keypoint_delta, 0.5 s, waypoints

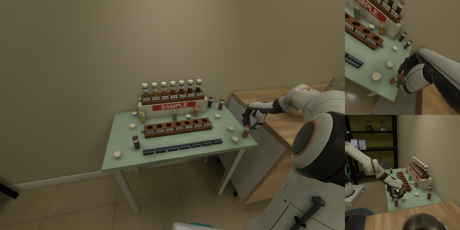R 440 520 560, 0 100 0, -19 0 98, 23, tips 21 44 177, 34 88 178, 9 88 178, -14 57 91, -30 56 82. Base. Head 7 38. Camera 614, 0 62 78, 100 0 0

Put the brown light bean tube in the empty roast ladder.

R466480505496499516502499485t502523493i498488496m500489496r500501492l500502494 B500500500
